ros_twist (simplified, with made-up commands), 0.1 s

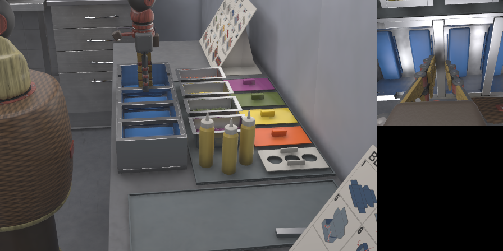R 412 252 116, 1 0 -100, 4 -100 0, 19. Base. Camera 424 -1225 749, 8 88 -47, 100 -8 1

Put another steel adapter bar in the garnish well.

twist: {linear: {x: -0.006, y: 0.000, z: -0.005}, angular: {x: -0.02, y: 0.04, z: 0.00}}
gripper: {position: 0.035}
cmd_vel: {linear: {x: 0.000, y: 0.000}, angular: {z: 0.00}}
